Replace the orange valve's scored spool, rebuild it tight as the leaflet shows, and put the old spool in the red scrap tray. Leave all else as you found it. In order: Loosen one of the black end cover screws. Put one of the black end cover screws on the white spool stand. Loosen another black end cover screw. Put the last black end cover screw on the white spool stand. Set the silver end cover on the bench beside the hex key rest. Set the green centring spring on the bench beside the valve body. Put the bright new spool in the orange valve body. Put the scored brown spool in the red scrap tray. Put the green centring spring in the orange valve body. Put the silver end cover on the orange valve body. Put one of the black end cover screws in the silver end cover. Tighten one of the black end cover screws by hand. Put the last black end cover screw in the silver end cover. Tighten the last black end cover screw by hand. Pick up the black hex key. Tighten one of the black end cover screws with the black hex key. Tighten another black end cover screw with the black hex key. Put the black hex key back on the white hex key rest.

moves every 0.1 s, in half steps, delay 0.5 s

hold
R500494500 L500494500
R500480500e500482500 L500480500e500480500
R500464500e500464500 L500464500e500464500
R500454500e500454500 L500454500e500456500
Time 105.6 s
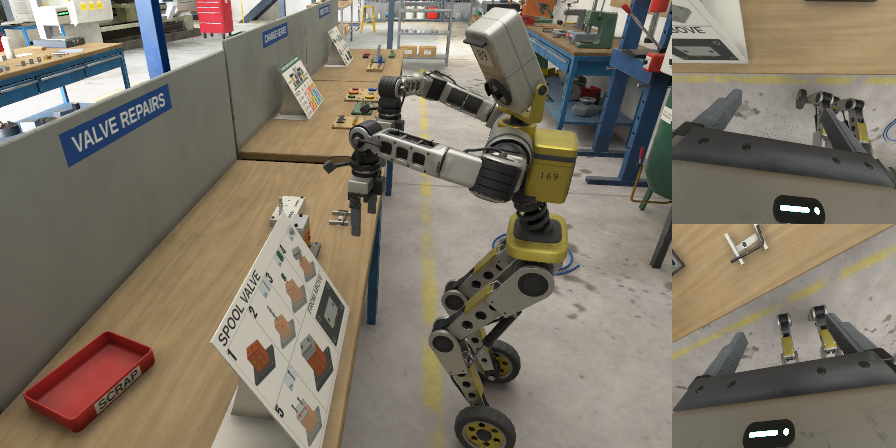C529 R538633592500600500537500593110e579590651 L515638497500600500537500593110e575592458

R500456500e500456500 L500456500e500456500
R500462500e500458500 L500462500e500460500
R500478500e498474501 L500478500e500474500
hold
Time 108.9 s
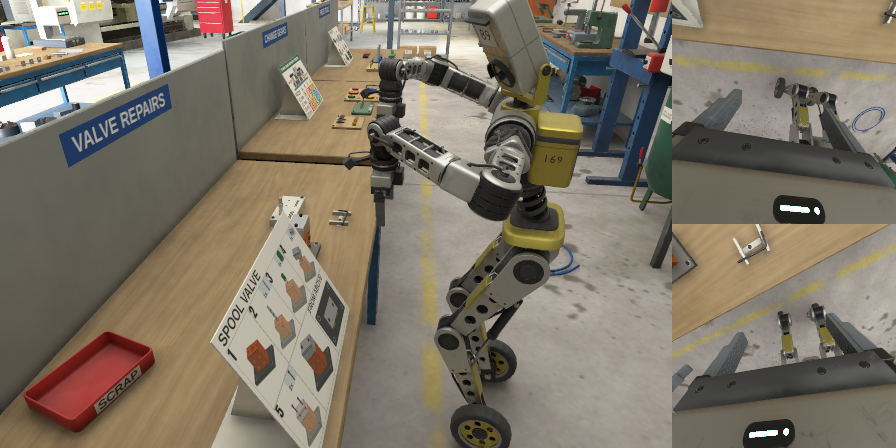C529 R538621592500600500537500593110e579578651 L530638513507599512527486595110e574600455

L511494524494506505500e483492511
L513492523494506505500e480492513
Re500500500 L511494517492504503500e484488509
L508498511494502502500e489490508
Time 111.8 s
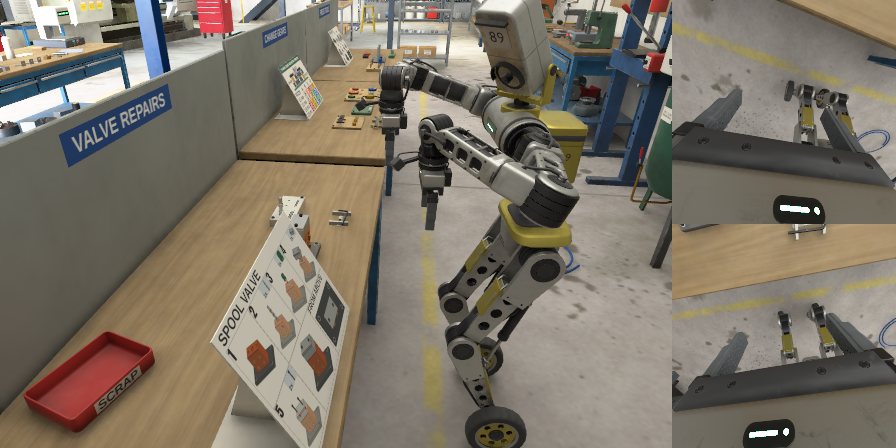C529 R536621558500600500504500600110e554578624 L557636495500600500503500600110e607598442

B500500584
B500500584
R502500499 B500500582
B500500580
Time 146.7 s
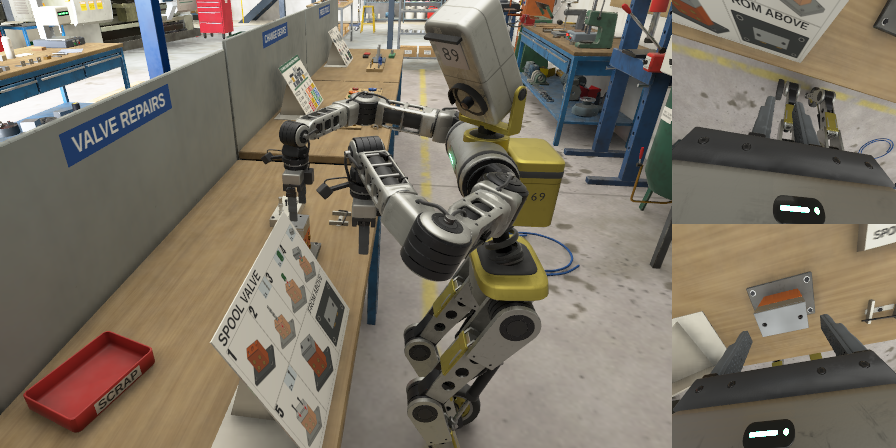C529 R472650533500600500516500599096e517594589 L513636464500600500510500600026e535592396

R497514502
R498530501
R500540500
R500534500
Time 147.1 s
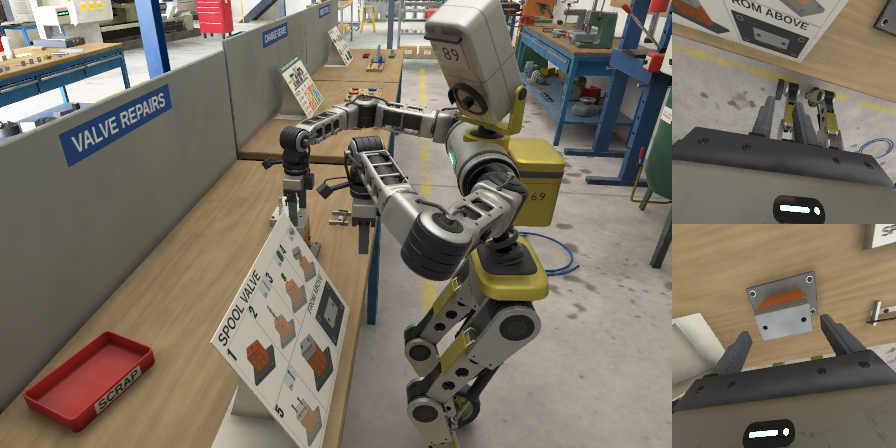C529 R472652533500600500515500599096e517595589 L513636464500600500510500600026e535592396

R500520500
R500510500
hold
hold
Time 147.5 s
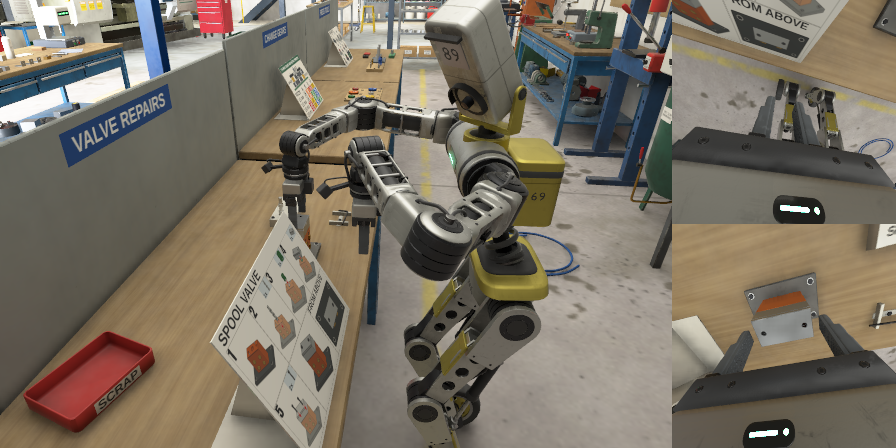C529 R471658534500600500516500599092e517598589 L513636464500600500510500600026e535592396

R500500500499500498468
hold
R500500500500500500500
hold
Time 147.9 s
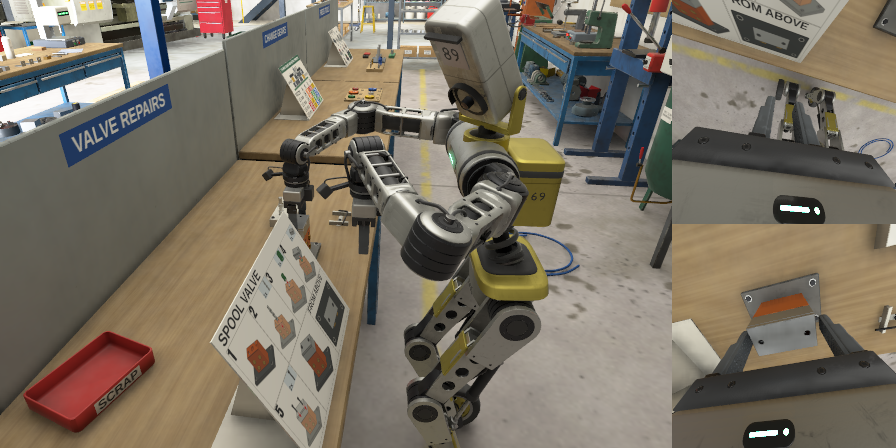C529 R471661534500600500515500599092e517599589 L513636464500600500510500600026e535592396

hold
hold
R501476502
R501452502
R502430506
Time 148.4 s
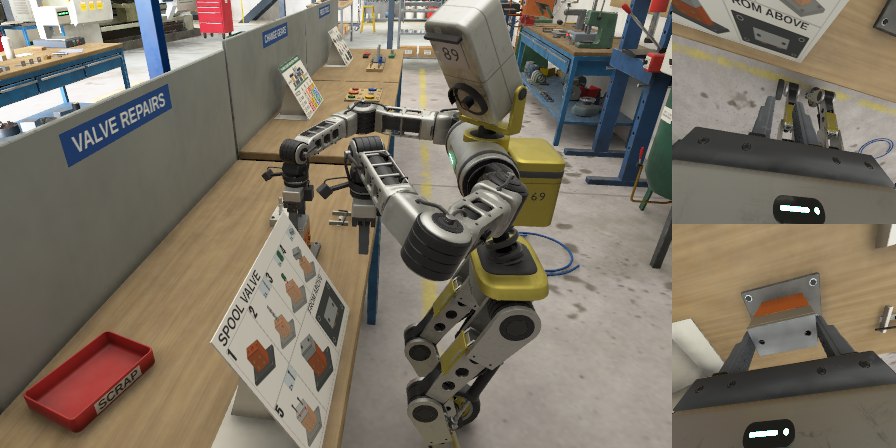C529 R471661533500600500515500599080e517599589 L513636464500600500510500600026e535592396

R502426516
R506456544
R510498573
R514530600
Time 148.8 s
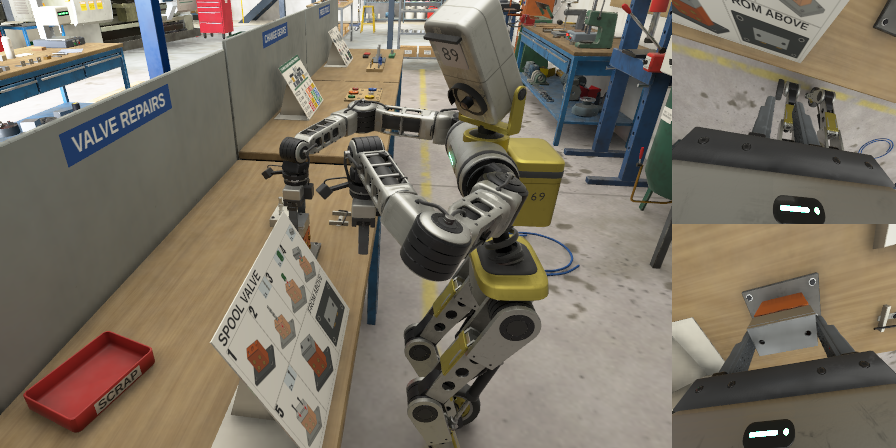C529 R471656534500600500516500599080e517597589 L513636464500600500510500600026e535592396

R516542613
R520546618
R518544619
R518546619e559514571
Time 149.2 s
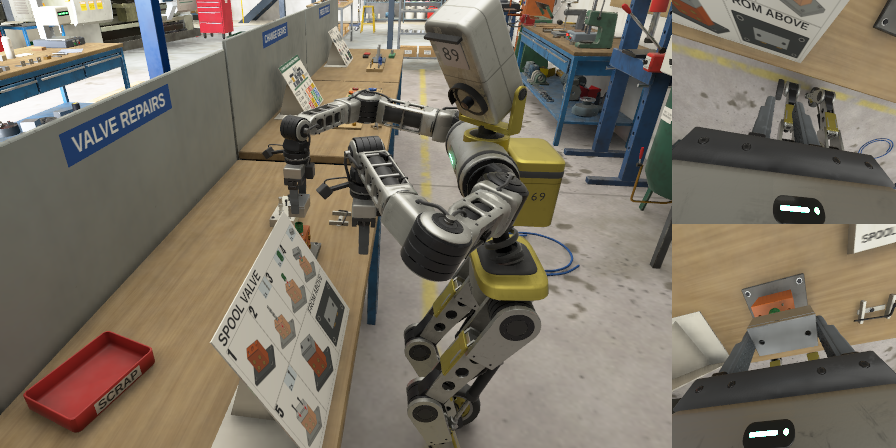C529 R473647543500600500515500599080e521593597 L513636464500600500510500600026e535592396

R517546615
R516542603
R514544587
R508558557
